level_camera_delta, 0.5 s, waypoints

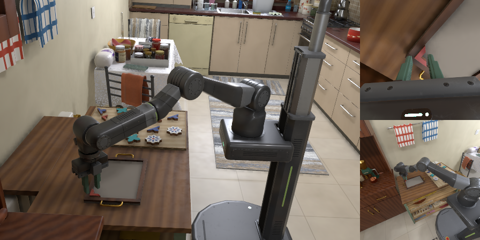R -265 738 945, -1 100 0, 71 1 70, 31. Base. Camera 787, 2 44 90, 100 -5 0

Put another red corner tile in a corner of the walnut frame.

R475486684500527500505
